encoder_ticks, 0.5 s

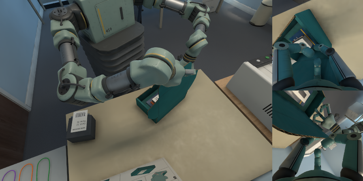R joints 78 25 -59 84 -107 101 101, 535 -8 285, -11 66 -75, -22 72 66, 9, tips 0 0 147, 17 9 108, -16 9 108. L joints 69 40 -79 104 107 -87 -8, 479 114 84, 1 -34 -94, 8 94 -33, 11, tips 0 -4 144, 16 -9 108, -15 -9 108. Torso joints 371. Base. Camera 725 -347 704, -48 33 -81, 65 76 -7
2932,2334,1380,3002,831,3192,3198,9,0,0,147,17,9,108,-16,9,108,2829,2501,1149,3236,3271,1056,1963,11,0,-4,144,16,-9,108,-15,-9,108,371,0,0,2048

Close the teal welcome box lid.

2825,2388,1439,3241,714,3124,3519,9,0,0,147,17,9,108,-16,9,108,2819,2498,1145,3227,3262,1058,1957,26,0,26,156,16,-9,108,-17,-10,108,370,0,0,2048
